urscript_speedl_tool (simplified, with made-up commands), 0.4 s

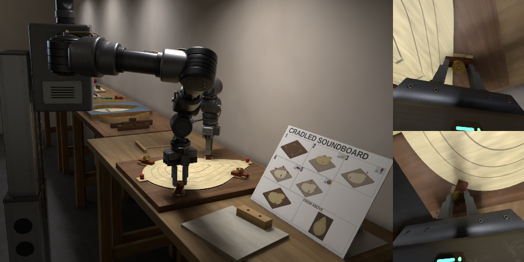R -41 529 1287, 0 100 0, 89 0 45, 27. L 75 530 1669, 1 100 0, 20 0 98, 44. Base. Camera 593, 1 26 97, 100 -4 0

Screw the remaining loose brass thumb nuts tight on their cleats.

right: speedl(in_tool([-0.001, 0.001, 0.008, 0.00, 0.00, 0.00]), a=5)
right: rq_move(254)
left: speedl(in_tool([0.000, 0.000, 0.000, 0.00, 0.00, 0.00]), a=5)
left: rq_move(154)
set_base([0.000, 0.000, 0.000])
